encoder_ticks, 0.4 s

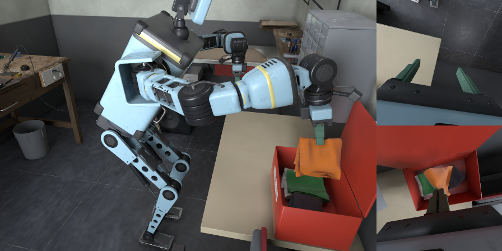R joints 129 50 -79 69 -96 94 19, 647 -416 256, 24 1 -97, 0 -100 -2, 3. L joints 116 64 -78 137 90 -96 72, 378 257 149, 6 0 -100, 0 100 0, 91. Torso joints 338. Base. Camera 430 -1146 672, -19 85 -49, 97 22 0
3516,2617,1154,2835,961,3117,2264,3,3370,2780,1162,3608,3074,961,2872,91,338,0,0,2048

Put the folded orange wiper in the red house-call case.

3460,2621,1146,2844,945,3059,2267,0,3369,2781,1162,3608,3074,961,2871,91,338,0,0,2048
